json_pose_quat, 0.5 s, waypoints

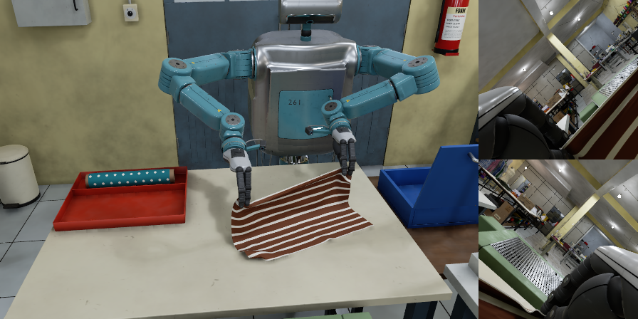R 687 -276 131, 50 0 -87, 87 1 50, 0, tips 12 43 124, 21 46 124, 7 52 127. L 562 23 130, 60 0 -80, -80 -1 -60, 0, tips 14 -38 125, 22 -49 125, 5 -45 124. Base. Camera 1532 -347 685, -89 6 -46, 8 100 -2
{"right": {"position": [0.687, -0.276, 0.131], "rotation": [0.181, 0.681, 0.686, 0.183], "gripper": 0.000, "thumb": [0.012, 0.043, 0.124], "index": [0.021, 0.046, 0.124], "middle": [0.007, 0.052, 0.127]}, "left": {"position": [0.562, 0.023, 0.130], "rotation": [0.223, -0.673, 0.668, -0.225], "gripper": 0.000, "thumb": [0.014, -0.038, 0.125], "index": [0.022, -0.049, 0.125], "middle": [0.005, -0.045, 0.124]}, "base": [0.000, 0.000, 0.000]}

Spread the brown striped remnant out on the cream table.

{"right": {"position": [0.613, -0.306, 0.056], "rotation": [0.170, 0.686, 0.687, 0.172], "thumb": [0.020, 0.076, 0.107], "index": [0.018, 0.026, 0.113], "middle": [0.005, 0.039, 0.119]}, "left": {"position": [0.489, -0.007, 0.055], "rotation": [0.212, -0.677, 0.672, -0.212], "thumb": [0.019, -0.074, 0.107], "index": [0.018, -0.026, 0.113], "middle": [0.005, -0.036, 0.119]}}
